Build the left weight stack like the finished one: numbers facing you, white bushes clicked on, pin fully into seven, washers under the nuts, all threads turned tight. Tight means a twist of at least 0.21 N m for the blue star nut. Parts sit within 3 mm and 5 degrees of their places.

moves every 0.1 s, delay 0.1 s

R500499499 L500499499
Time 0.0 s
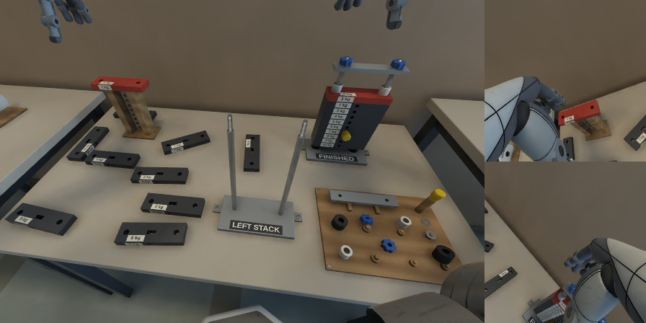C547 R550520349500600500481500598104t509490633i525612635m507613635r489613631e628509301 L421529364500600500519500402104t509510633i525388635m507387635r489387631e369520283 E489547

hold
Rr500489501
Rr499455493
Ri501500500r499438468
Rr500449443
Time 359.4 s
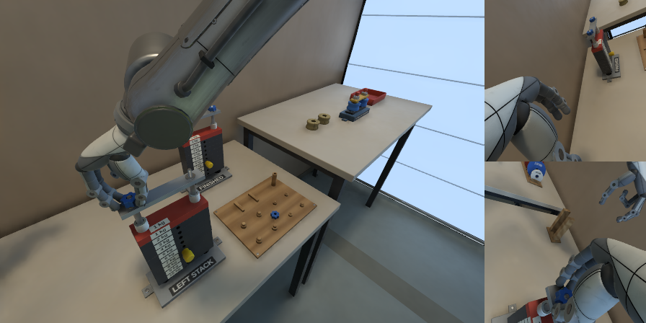C536 R451568313501600501400501499026t515527634i526569636m506570636r489547560e546467297 L377550326501600500476500403062t512488634i526410635m507410635r489457571e353519218 E489536

R503498501500456500500t499497500m501505500r500497507e520590579
R502498498499450500500t500499500i500502500r500498507
R501499497498446500500t500502500r500499505e477575543
R501500498498443500500r500500503
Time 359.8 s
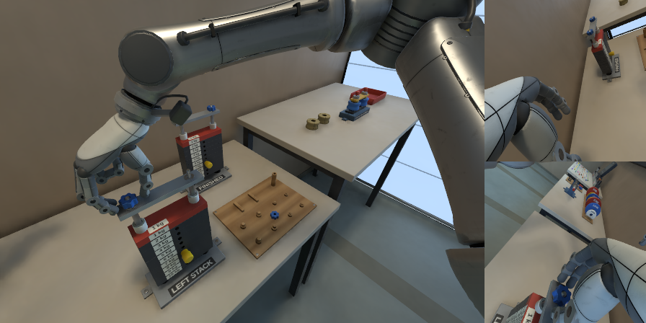C536 R451567314500600502427501431036t514524634i526576635m507576636r489543570e554508333 L376550325500600499476500403062t512488634i526410635m507410635r489457571e353519217 E489536

R501499498499442500500t500502500e449545514
R501499498499441499500r500500501
R501499498499441499500e440522494
R501500498500441499500e442511487
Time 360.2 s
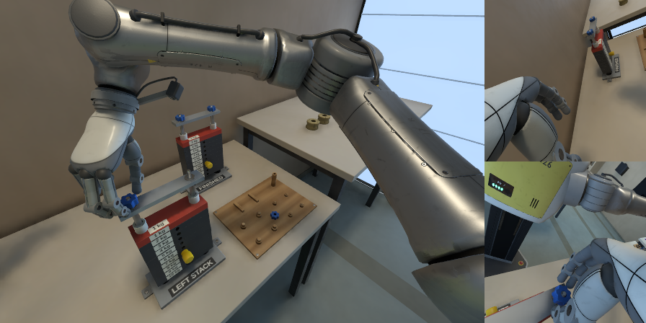C536 R451567314498600501491501400034t514525634i526576636m507576636r489543571e540521337 L376551325500600499476499403062t512488634i526410635m507410635r489457571e353519217 E489536

R501499498500442499500e446503482
R501499497500449499500e455498482
R501499497500469499500
R501499498501488499500
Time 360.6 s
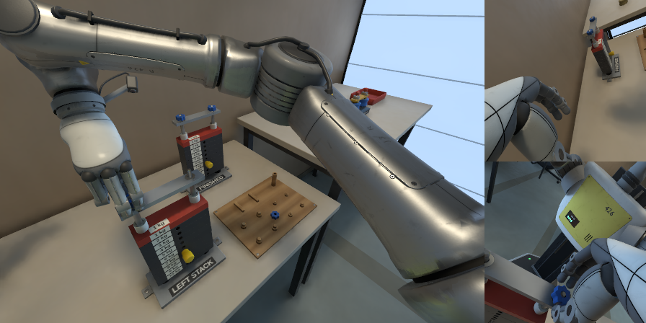C536 R452567314498600499561500421034t514525634i526576636m507576636r489543571e520523332 L377551325501600499476500403062t512488634i526410635m507410635r489457571e353519217 E489536

hold
hold
R501499498500501500500t500502500i500497500m500497500
R501499498t501504500i500494500m500494500
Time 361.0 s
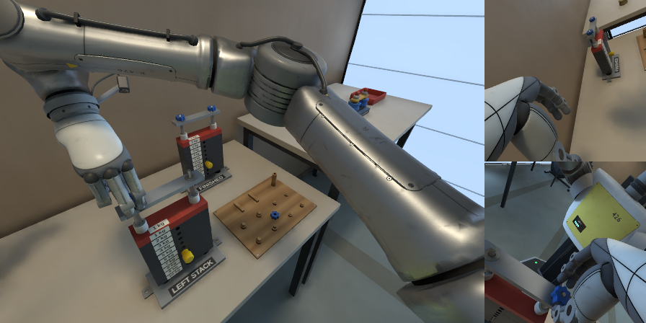C536 R452567314499600499565500424034t514526634i526575636m507576636r489543571e517523330 L377551325500600499476499403062t512488634i526410635m507410635r489457571e353519217 E489536

R502499499500501500500i500494500m500494500
R502499499500502500500t500501500i500494499m500494499
Rt500499500i500494500m500494500
R502500499501501500500i500495500m500495500
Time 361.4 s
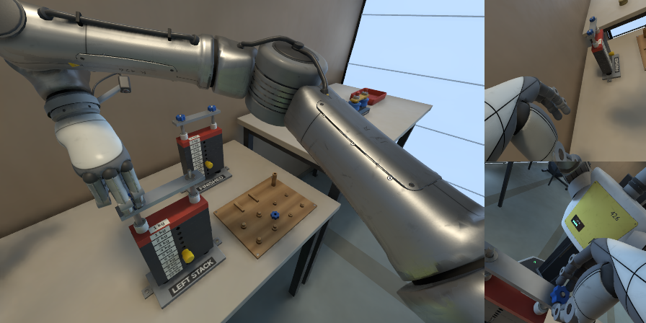C536 R452567313499600499563500422025t515527634i526568635m507568635r489543571e518523330 L377551325501600499476499403062t512488634i526410635m507410635r489457571e353519217 E489536

R502500499501502500500i500501500m500495500
R501499499500503500500t501506499i499498499m500498499
R501499500500507500500t501514497i499495498m500496497r500500497
R501500500500514500500t501516496i499493498m500495497e508497502
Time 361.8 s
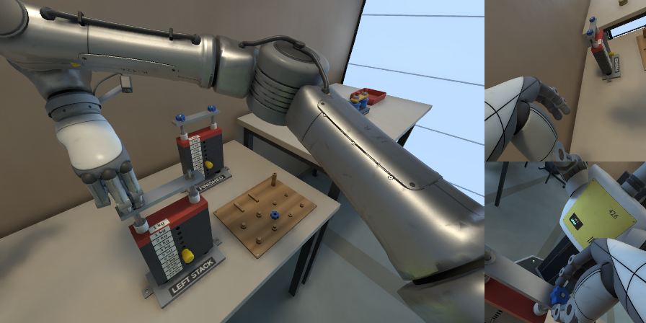C536 R452567313499600500560500420022t515527634i526566635m507565636r489543571e518523331 L377551325501600499476500403062t512488634i526410635m507410635r489457571e353519217 E489536

R502499499500531500500t501514497m500494497r500500497
R502499499500547500500t501515497i498492498m499492497r500500497e537492511
R502499499500556501500t501517495i498491497r500500497e548487511
R502499499500558501500t501519495m499491496r500500497e553481507
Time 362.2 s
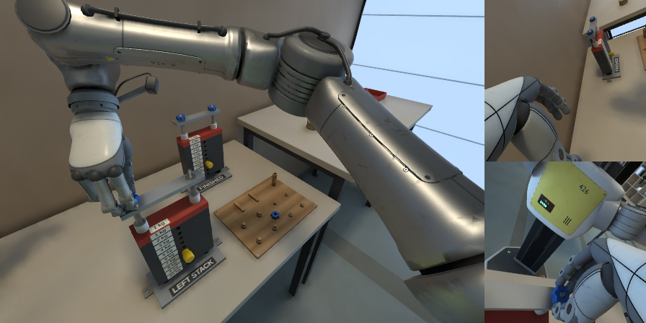C536 R452567313500600501515501401020t515529634i526566635m507565635r489543567e527520333 L377551325501600499476500403062t512488634i526410635m507410635r489457571e353519217 E489536

R502499499500558501500t501519494r500501497e553473500
R502499499500558501500t501519494i499491497r500501497
R502499498500558501500t501519495r500501497e543454481
R502499498500558501500t501519495i498490497e531438465
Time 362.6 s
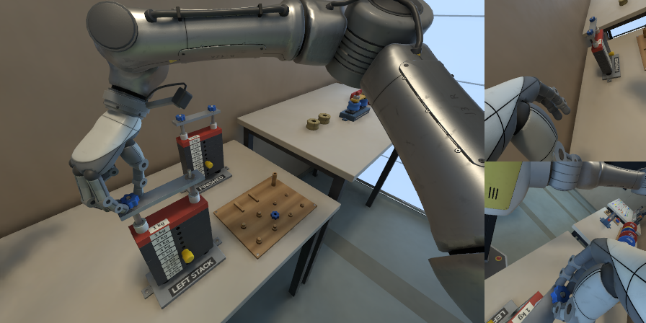C536 R451567313501600502429502429020t515529634i526566635m506565635r489544562e552503331 L376550325501600499476499403062t512488634i526410635m507410635r489457571e353519217 E489536

R502500498500555501500t501519495r500501498e511423446
R502500497500552501500t501518495
R502500497501548501500t501519495r500502499e464419407
R502500496501545501500t501519495
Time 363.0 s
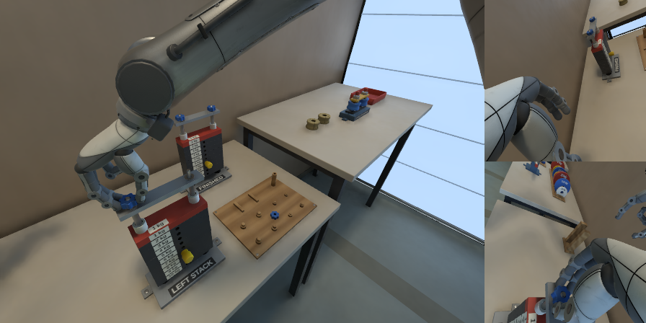C536 R450568314501600500401501488020t515529634i525565635m506565635r489545560e553479312 L376550325501600499476499403062t512488634i526410635m507410635r489457571e353519217 E489536

R503500497501540501500t501519495i499491497m500492497
R503499498501526500500t500519494
R503499498501511500500t500518494
Rt500518494m500489495
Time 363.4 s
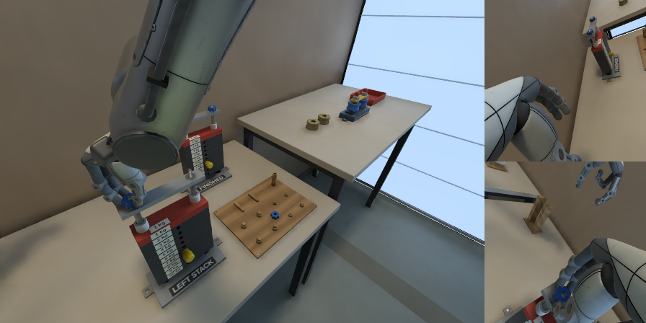C536 R451567314500600500406500534019t515530634i526565635m506566635r489547560e531459272 L377551326501600499476500403062t512488634i526410635m507410635r489457571e354519218 E489536

Rt500518495
Rt500513497i498493498m500492497
R502499498501499499500t500504499i499497499m500497499
R502499498501497500500t500499500i500500499m500500501
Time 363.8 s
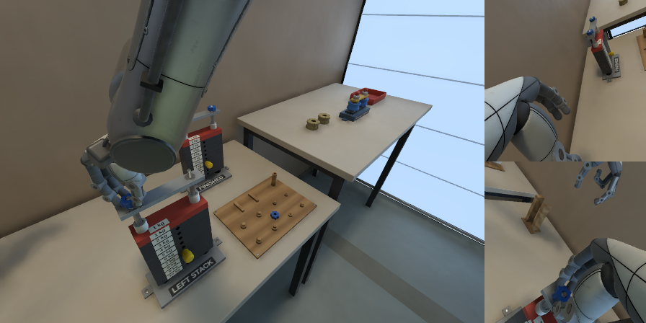C536 R451567314500600501406500534020t515530634i526566635m506567636r489547560e530459270 L377550326501600499476500403062t512488634i526410635m507410635r489457571e353519218 E489536

R503500498500492500500i500501500m500501500
R502500498500485500500t500499500
R502501498499476499500i500501500m500500499
R501500498500469500500t500497500i500502500m500502499
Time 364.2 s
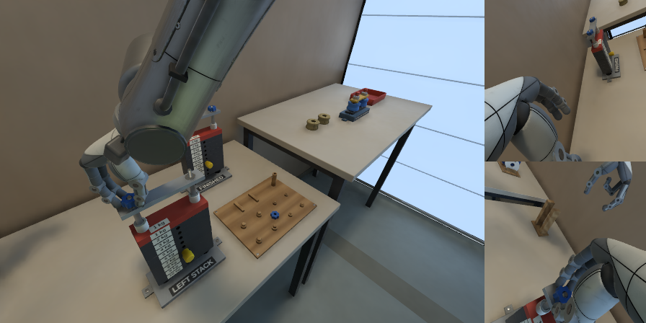C536 R451568314501600501402501519024t515529634i526567635m506570636r489547560e536460279 L377550326501600499476500403062t512488634i526410635m507410635r489457571e353519218 E489536

R502498502500466501500t499495500i500508500m500507499r500499503e557575608
R503498502500461501500t499495500r500497506e537589594
R502498500499455500500t500498500i500505500m501504500r500497507e515591576
R501498498498449500500t500501500i500502500r500498507
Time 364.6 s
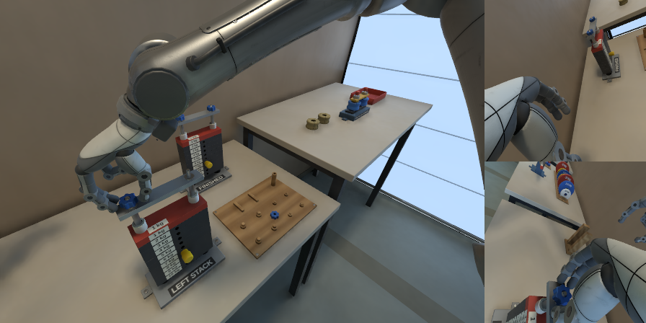C536 R451567314500600503408501460036t514523634i526575635m506576635r489544566e557495325 L376550325500600499476499403062t512488634i526410635m507410635r489457571e353519217 E489536

R501499497498446500500t500502500e474570538
R502500498499445500500r500500503
R501499497499445500500e451540511
R501499497499446499500
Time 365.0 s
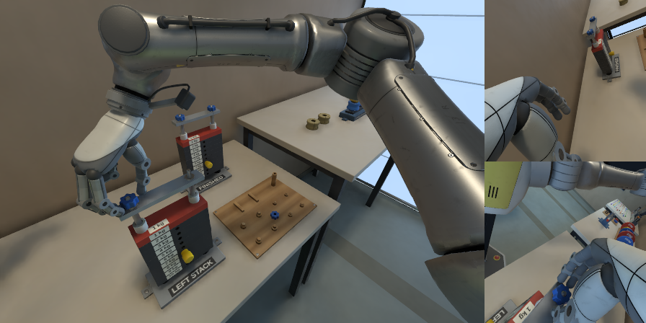C536 R451567314499600502453501412035t514525634i526575635m507576635r489543571e550514336 L376550325500600499476500403062t512488634i526410635m507410635r489457571e353519217 E489536

R501499497499445499500e443522495
R501500498500445499500e444510488
R501500498500446499500e448504484
R501499497500461499500
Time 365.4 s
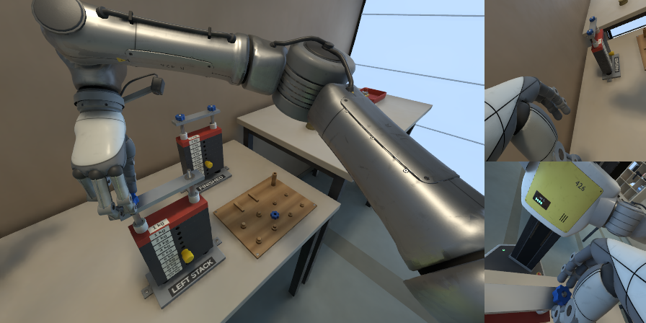C536 R452567314498600499537500407034t514525634i526575635m507576635r489543571e525524334 L376550325500600499476499403062t512488634i526410635m507410635r489457571e353519217 E489536

R501498497500481499500
R501499498501495499500
hold
hold
